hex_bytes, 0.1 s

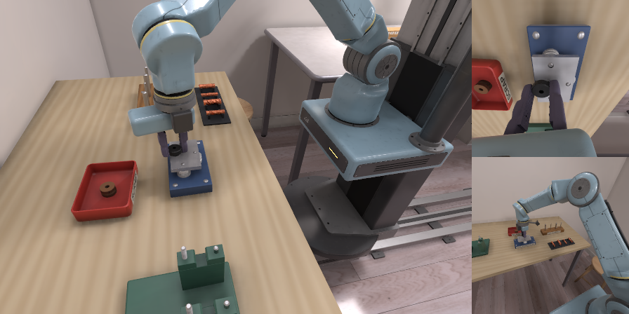R -94 321 410, 0 100 0, 90 0 43, 24. Base. Camera 384, 2 64 77, 100 -4 0

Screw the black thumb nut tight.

7DC7FF8008007FEAA2D2E800800800
